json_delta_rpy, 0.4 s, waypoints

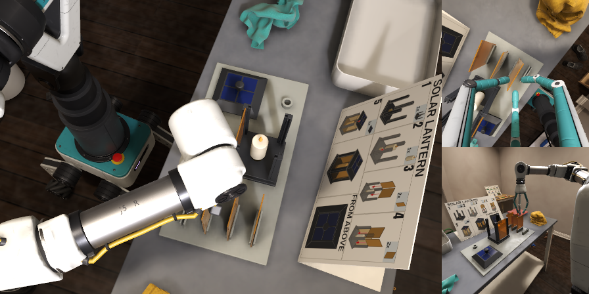R 515 -200 178, 0 0 -100, -99 -13 0, 30, tips 0 -21 200, 18 11 199, -19 11 199. Camera 644 -431 1027, -15 36 -92, 91 40 1

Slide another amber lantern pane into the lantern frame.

{"arm": {"position": {"x": 0.1, "y": -1.4, "z": -10.1}, "rotation": {"roll": -0.1, "pitch": -0.2, "yaw": 0.1}, "thumb": {"thumb_x": 0.0, "thumb_y": 2.4, "thumb_z": 0.0}, "index": {"index_x": -2.0, "index_y": -0.9, "index_z": 0.0}, "middle": {"middle_x": 1.9, "middle_y": -1.0, "middle_z": 0.0}}}
